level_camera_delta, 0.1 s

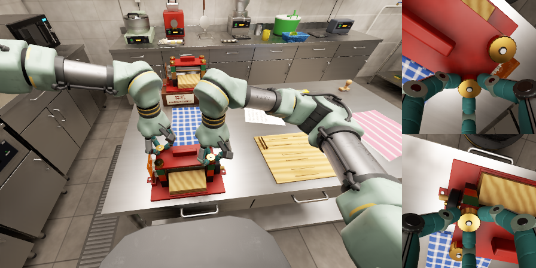R 32 419 316, 0 100 0, -99 1 15, 24, tips 0 -20 145, 18 10 146, -17 10 146. L -139 419 355, 0 100 0, -31 0 -95, 23, tips 0 20 146, 17 -10 146, -17 -10 146. Base. Head -7 45. Camera 572, 0 71 71, 100 0 0

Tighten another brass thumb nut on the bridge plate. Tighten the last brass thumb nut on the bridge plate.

R501500500500498500485t500508497i488494494m511493495 L500499499500498500485t500492497i490507495m511507494 B500500500
